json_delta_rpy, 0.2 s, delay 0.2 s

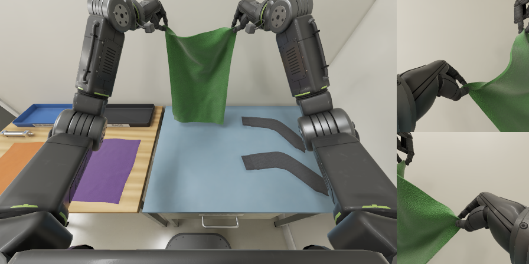R 732 -125 688, 61 28 -74, 67 31 67, 0, tips 12 30 105, 15 44 106, 6 38 52, -8 36 47, -18 35 42. L 733 118 688, 61 -28 -74, -67 31 -67, 0, tips 12 -33 103, 14 -47 104, 5 -38 53, -9 -36 47, -18 -35 43. Base. Head 0 50. Camera 133 0 834, 64 0 -77, 0 -100 0

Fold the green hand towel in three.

{"right": {"position": {"x": -35.3, "y": 2.1, "z": -12.6}, "rotation": {"roll": 1.8, "pitch": 3.2, "yaw": 3.4}}, "left": {"position": {"x": -34.6, "y": 3.6, "z": -13.1}, "rotation": {"roll": -1.7, "pitch": 2.8, "yaw": -3.0}}}
